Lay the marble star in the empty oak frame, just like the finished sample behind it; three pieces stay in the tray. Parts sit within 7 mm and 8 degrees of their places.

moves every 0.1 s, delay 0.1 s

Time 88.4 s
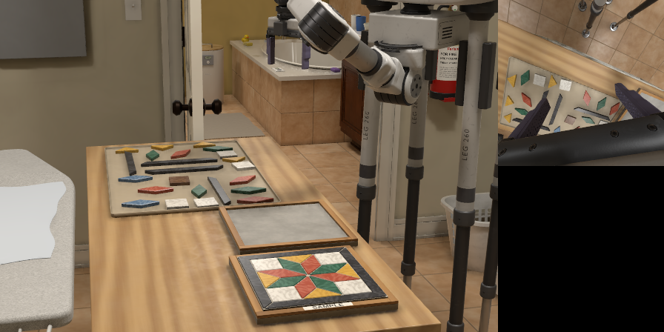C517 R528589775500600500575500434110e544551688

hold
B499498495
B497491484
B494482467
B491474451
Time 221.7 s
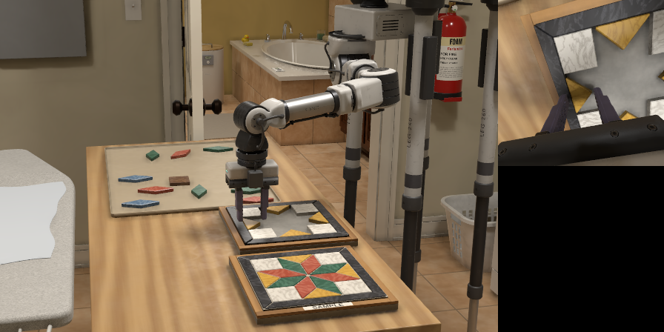C517 R502653657499600501597500522043e580588704

R481478537500496500500e500490501
R476482544500496500500
R473487549500495500500
R473491550500495500500
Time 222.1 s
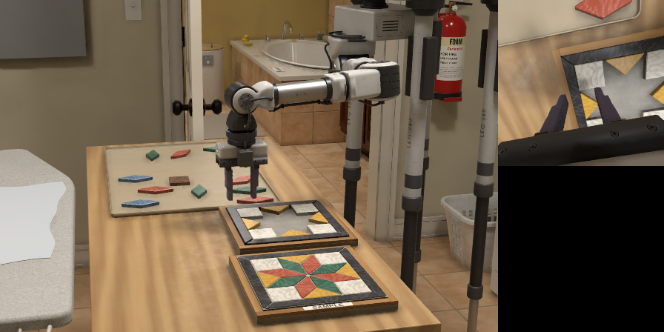C517 R494645672499600500596501527048e579584704

R473495551501495500500
R473498551501495500500
R473501551500495500500
R473503551500496500500
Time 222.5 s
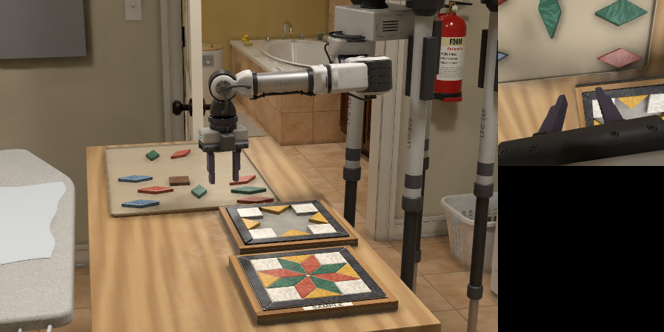C517 R483643693500600500594500535048e573582704

R473506551500496500500
R474510549501495500500
R477515543500496500500
R482517534500496500500
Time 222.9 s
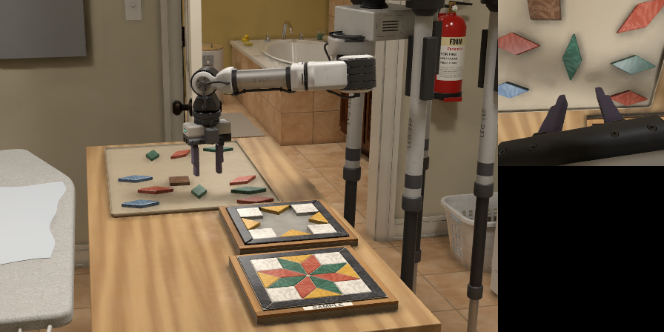C517 R473646713500600500591500541048e562582705

R489516521
R495512509
R499506502
R500502500
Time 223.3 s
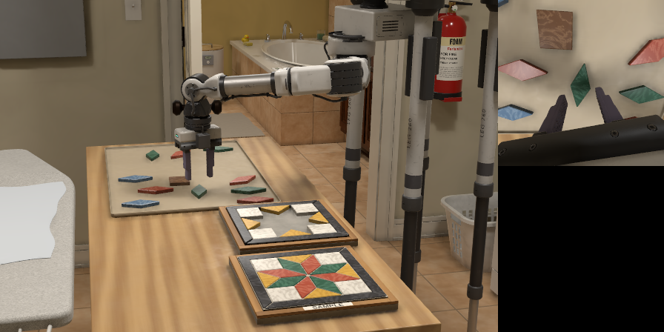C517 R468652720500600500590500543048e558584705

hold
R500500500
hold
R500503500
R500508500
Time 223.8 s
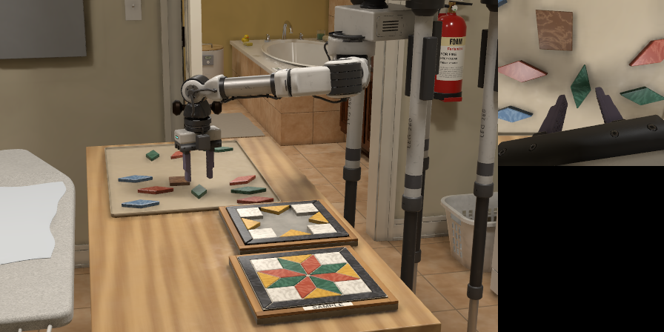C517 R469652720500600500590500543048e558584705

R500514500
R500516500
R500515500
R500512500
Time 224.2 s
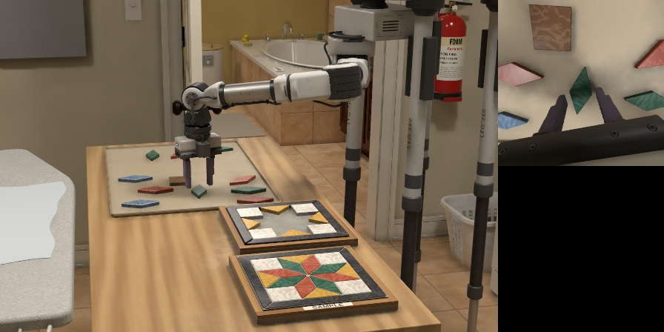C517 R469657720500600500590500543048e558586705

R500508500
hold
hold
R500500500500499500482
hold
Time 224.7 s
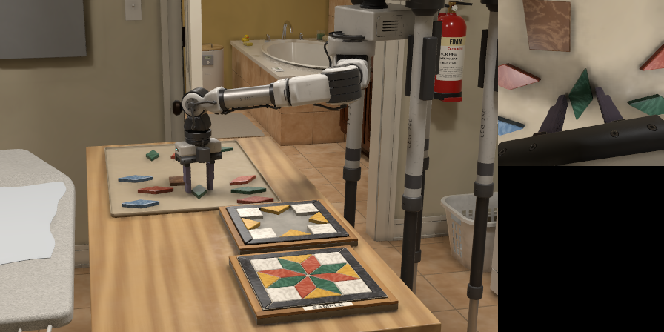C517 R468660720500600500590500543048e557588705

hold
hold
hold
hold
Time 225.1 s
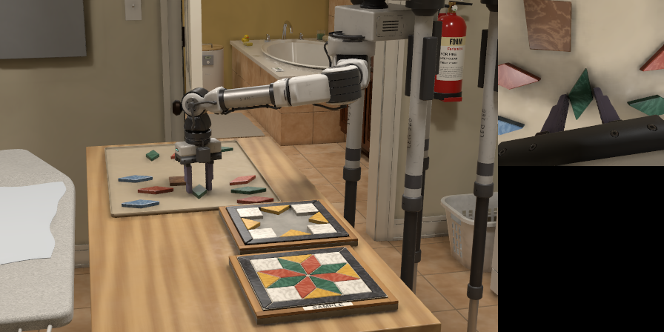C517 R468660720500600500590500544037e557588705

hold
hold
R501493499
R503486497
R508478490500497500500
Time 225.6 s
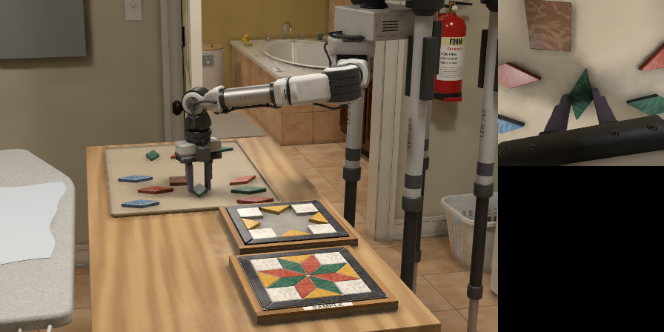C517 R469658720500600500590500544037e558587705

R515474483501493500500
R524474473501490500500
R531478466500489500500
R534484462500488500500
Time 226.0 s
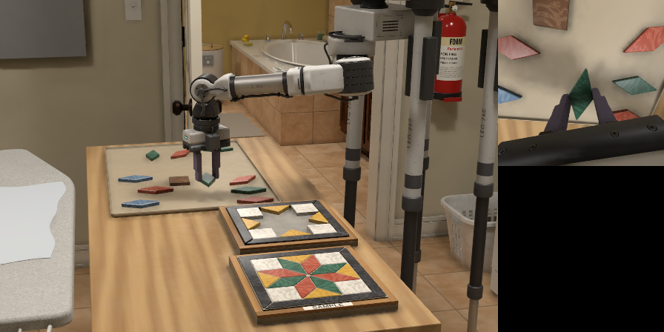C517 R478648710500600500584500554037e568582704

R536489461500488500500
R537493459500488500500
R537496459500488500500
R537500460500488499500
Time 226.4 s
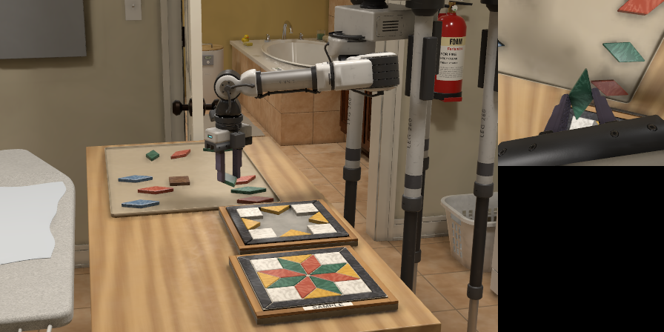C517 R492644694499600501574500568037e583580705

R537503460500488499500
R537507460499488500500
R536510461499489500500
R531514466500490500500
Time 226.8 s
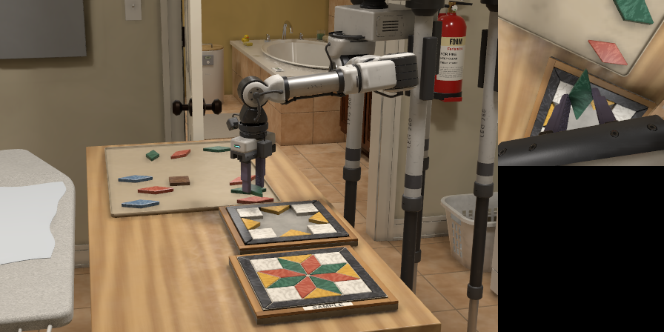C517 R507647678500600500562500579037e594581707

R524516473500491500500
R515515484500494500500
R507511493499496500500
R502506498
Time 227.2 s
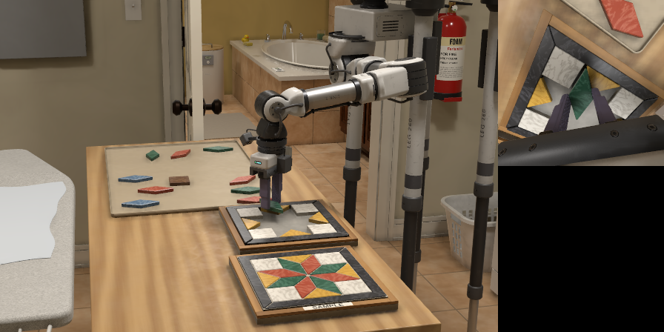C517 R514653670499600500554500584037e597584707

hold
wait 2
R499501500
R499504500500501499500
R499506500
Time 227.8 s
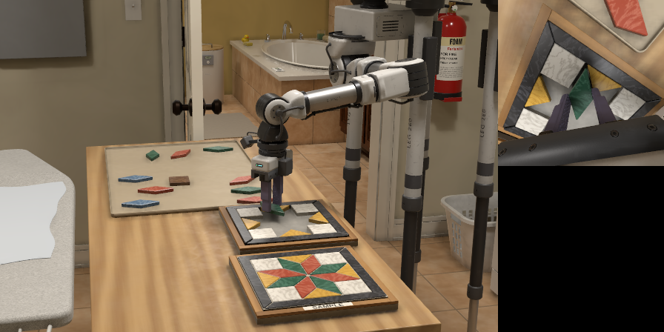C517 R514654670499600500553500585037e597585707

R500507500
R501506500
R500504500
hold
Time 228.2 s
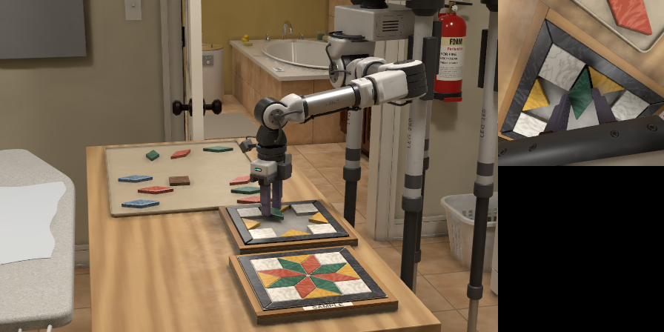C517 R514656670500600500554500584037e597586707

hold
hold
R500500500500500500510
R500500500500500500507
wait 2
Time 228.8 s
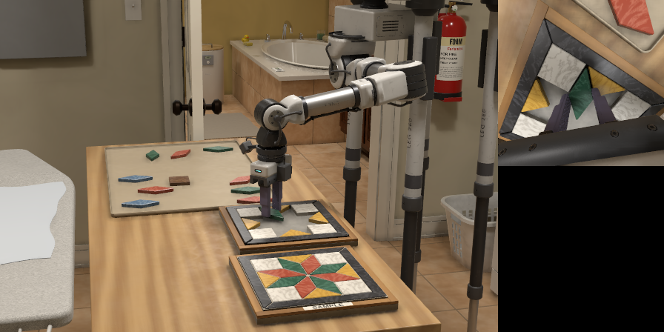C517 R514656670500600500554500584037e596586707

R500499500
R499494501
R496487503
R487482509500498500500
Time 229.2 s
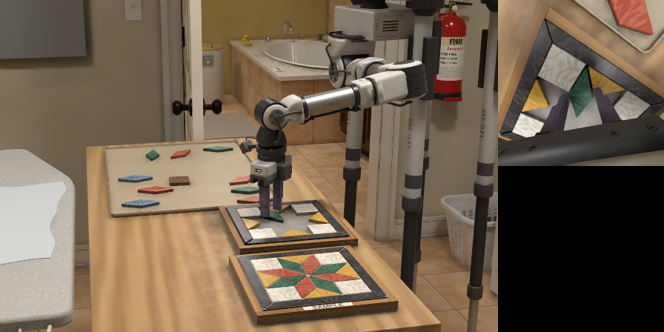C517 R514656670500600500554500584044e596586707

R478480516500497500505
R467481523500496500500
R461483527500496500500
R457487530500495500500e469495496
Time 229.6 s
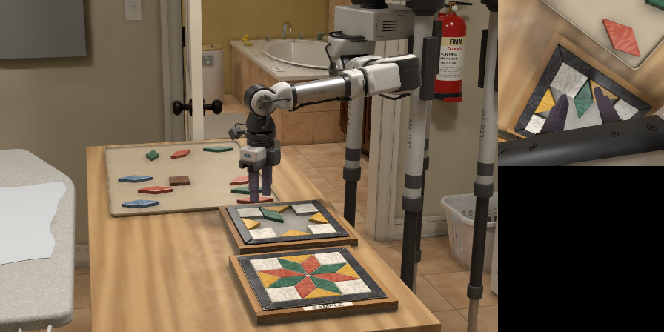C517 R504647677500600500550500586049e588580706

R457490531500495500500e466499496
R456494532501495500500e463500497
R456496531500495500500e461498499
R456497531500495500500e461498501
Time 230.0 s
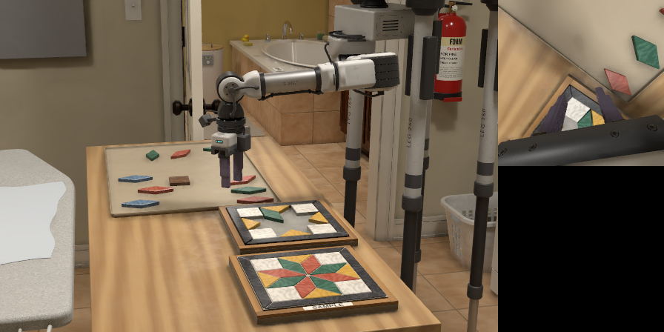C517 R486644690501600500544499590049e574580704

R456498531500495501500e460497503
R456500531500495501500e459498505
R456501531500496500500e459502506
R456503531500496500500e457504508
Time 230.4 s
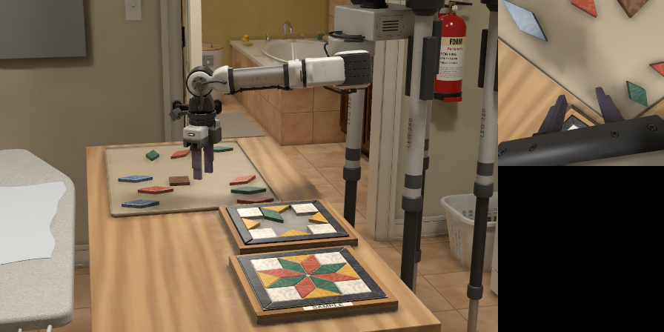C517 R468643702500600500538500593049e557579706

R456505531500495501500
R456508531500495501500
R457509530500495500500
R463513527500496500500
